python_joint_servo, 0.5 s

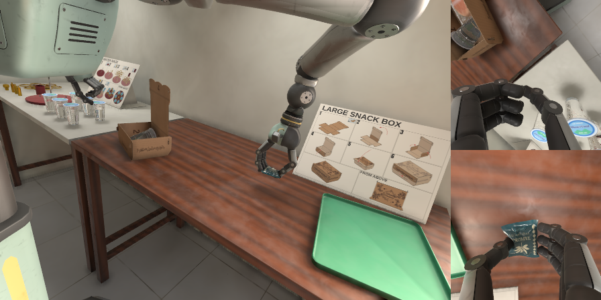R joints 83 85 -105 102 -71 5 34, 363 -491 88, -9 15 -99, 31 94 12, 39, tips 0 -29 145, 23 28 147, 0 27 147, -23 27 147. L joints 100 60 -117 105 -53 5 62, 540 283 145, 16 -26 -95, -28 91 -30, 0, tips 0 0 145, 23 -11 108, 0 -11 108, -23 -11 108. Torso joints 800. Base. Camera -305 -440 400, 91 14 -38, 20 -97 13
right.servo_j([1.453, 1.490, -1.833, 1.778, -1.240, 0.080, 0.585])
right.gripper.move(0.039)
right.move_thumb(0.000, -0.029, 0.145)
right.move_index(0.023, 0.028, 0.147)
right.move_middle(0.000, 0.027, 0.147)
right.move_ring(-0.023, 0.027, 0.147)
left.servo_j([1.740, 1.043, -2.044, 1.826, -0.926, 0.079, 1.088])
left.gripper.move(0.000)
left.move_thumb(0.000, 0.000, 0.145)
left.move_index(0.023, -0.011, 0.108)
left.move_middle(0.000, -0.011, 0.108)
left.move_ring(-0.023, -0.011, 0.108)
torso.move(0.800)
base.move(0.000, 0.000, 0.000)

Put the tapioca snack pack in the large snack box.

right.servo_j([1.517, 1.357, -1.883, 2.069, -1.221, 0.007, 0.939])
right.gripper.move(0.038)
right.move_index(0.023, 0.028, 0.146)
